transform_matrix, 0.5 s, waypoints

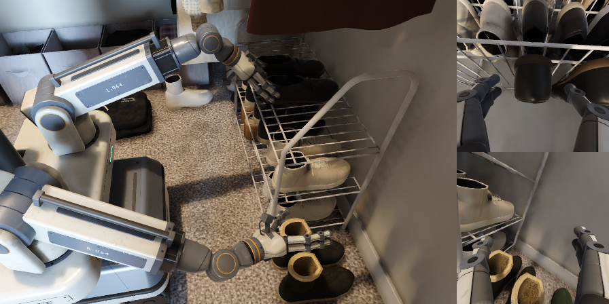R 658 -207 351, 92 36 -16, 39 -82 42, 126, tips 0 -75 146, 12 74 147, -12 74 147. L 658 211 491, 72 0 -69, 0 100 0, 104, tips 0 61 146, 12 -61 147, -12 -60 147. Camera 408 -585 1069, 10 67 -73, 99 -16 -1
right matrix: -0.022 0.391 0.920 0.658 0.447 -0.820 0.359 -0.207 0.894 0.419 -0.157 0.351; gripper: 0.126; thumb: 0.000 -0.075 0.146; index: 0.012 0.074 0.147; middle: -0.012 0.074 0.147
left matrix: -0.693 0.000 0.721 0.658 0.000 1.000 0.000 0.211 -0.721 0.000 -0.693 0.491; gripper: 0.104; thumb: 0.000 0.061 0.146; index: 0.012 -0.061 0.147; middle: -0.012 -0.060 0.147

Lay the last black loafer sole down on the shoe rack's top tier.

right matrix: -0.022 0.391 0.920 0.658 0.447 -0.820 0.359 -0.207 0.894 0.419 -0.157 0.352
left matrix: -0.874 0.000 0.486 0.569 -0.002 1.000 -0.004 0.210 -0.486 -0.004 -0.874 0.489; gripper: 0.106; thumb: 0.000 0.062 0.146; middle: -0.012 -0.061 0.147
